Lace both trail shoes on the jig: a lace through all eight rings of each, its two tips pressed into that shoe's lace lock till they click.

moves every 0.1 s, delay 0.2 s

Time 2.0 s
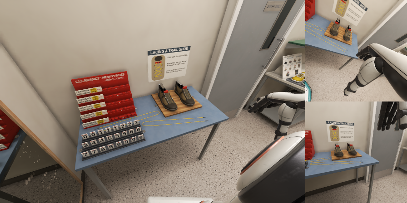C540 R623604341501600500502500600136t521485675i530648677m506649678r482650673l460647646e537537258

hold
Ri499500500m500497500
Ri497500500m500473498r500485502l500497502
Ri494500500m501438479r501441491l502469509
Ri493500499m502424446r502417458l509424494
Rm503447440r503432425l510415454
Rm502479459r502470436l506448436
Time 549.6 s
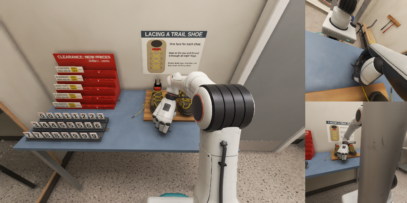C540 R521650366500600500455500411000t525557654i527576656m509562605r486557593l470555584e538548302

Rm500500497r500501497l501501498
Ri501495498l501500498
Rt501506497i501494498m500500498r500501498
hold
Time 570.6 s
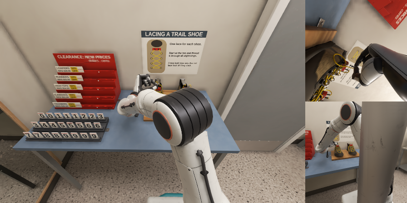C540 R505606430585497552448483584000t523558655i527575657m509564589r486561579l469559573e515550297

hold
hold
R502501499
R502504499
R502505499
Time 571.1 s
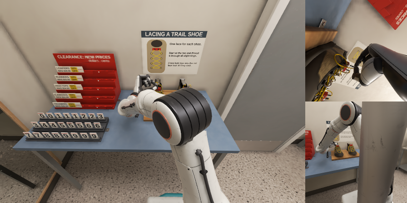C540 R505606430585497552448483584000t523558655i527575657m509564589r486561579l469559573e515550297

R501505499
R501504499
hold
hold
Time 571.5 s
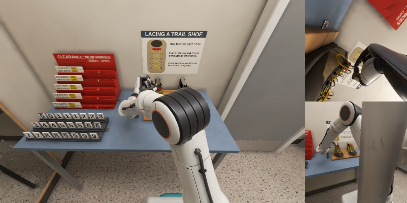C540 R506608430585497552448483584000t523558655i527575657m509564589r486561579l469559573e515550298

hold
R501504499
R501507499
R501509499
R501510499
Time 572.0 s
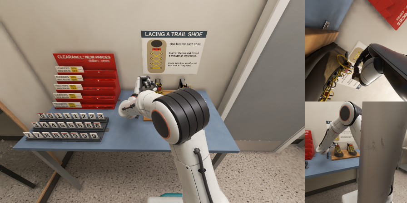C540 R505608430585497552448483584000t523558655i527575657m509564589r486561579l469559573e515551299

hold
hold
hold
R501501499
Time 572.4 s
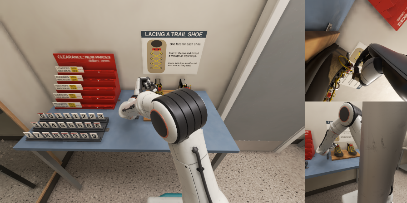C540 R505610430585497552448483584000t523558655i527575657m509564589r486561579l469559573e514551299

R501497499
R501493499
R501489499
R501486499
R501486499
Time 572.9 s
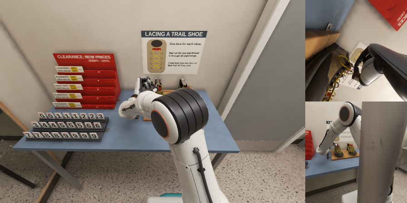C540 R506609430585497552448484584000t523558655i527575657m509564589r486561579l469559573e515550298

R501493499
hold
hold
hold
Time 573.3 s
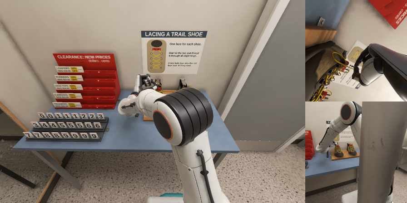C540 R506605430585497552448483584000t523558655i527575657m509564589r486561579l469559573e516549297

hold
R501486495
R501474492
R499472488497499505500
R496481487492499511500
